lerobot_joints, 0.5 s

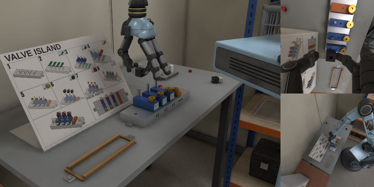R joints -7 34 41 126 -39 34 -136, 444 339 168, -1 0 -100, -84 -54 0, 42, tips 0 -34 176, 30 102 174, 0 31 178, -30 94 176. Torso joints 550. Base. Camera -406 702 460, 84 -37 -39, -40 -91 -1
{"j1.pos": -7.0, "j2.pos": 33.6, "j3.pos": 40.8, "j4.pos": 126.0, "j5.pos": -39.4, "j6.pos": 33.9, "j7.pos": -135.5, "grip.pos": 28, "thumb_x.pos": 0.0, "thumb_y.pos": -34.2, "thumb_z.pos": 175.6, "index_x.pos": 30.3, "index_y.pos": 101.5, "index_z.pos": 174.2, "middle_x.pos": 0.0, "middle_y.pos": 31.0, "middle_z.pos": 177.9, "ring_x.pos": -30.3, "ring_y.pos": 94.1, "ring_z.pos": 175.9, "t1.pos": 549.8, "forward.pos": 0.0, "left.pos": 0.0, "turn_left.pos": 0.0}

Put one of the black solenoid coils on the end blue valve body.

{"j1.pos": -12.3, "j2.pos": 35.9, "j3.pos": 36.6, "j4.pos": 126.5, "j5.pos": -41.5, "j6.pos": 30.3, "j7.pos": -131.7, "grip.pos": 18, "thumb_x.pos": 0.0, "thumb_y.pos": -25.2, "thumb_z.pos": 173.9, "index_x.pos": 30.3, "index_y.pos": 107.5, "index_z.pos": 169.9, "middle_x.pos": 0.0, "middle_y.pos": 16.5, "middle_z.pos": 174.2, "ring_x.pos": -30.3, "ring_y.pos": 94.1, "ring_z.pos": 175.9, "t1.pos": 549.6, "forward.pos": 0.2, "left.pos": 0.0, "turn_left.pos": 0.0}
